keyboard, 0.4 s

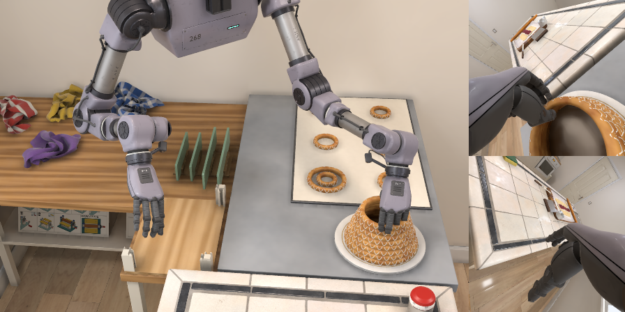R -247 1001 1121, -25 96 -16, 53 0 -85, 96, tips 15 -12 123, 26 105 124, 5 106 125, -16 106 122, -40 102 103. L 379 1125 1215, 0 100 1, 24 -1 97, 21, tips 15 -29 125, 22 -65 125, 5 -64 126, -11 -40 66, -27 -38 59. Base. Camera 1253, -2 59 81, 100 3 0

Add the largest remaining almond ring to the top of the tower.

L> a9 r28 w20 x1
